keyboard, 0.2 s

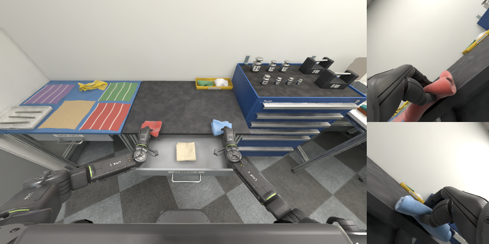R 246 610 437, 6 67 74, 6 -74 67, 6, tips 13 26 105, 21 45 106, 8 45 107, -8 34 48, -18 33 44. L -204 611 439, 0 67 75, 0 75 -67, 5, tips 12 -25 106, 22 -42 106, 4 -44 106, -8 -33 50, -18 -33 45. Base. Head 0 50. Camera 1448, 0 77 64, 100 0 0

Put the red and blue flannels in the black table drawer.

R> a3 r11 s6 k2 x6 little 0 1 -1 L> d3 r11 s6 k2 x5 ring 0 -1 -2 little 0 -1 -1
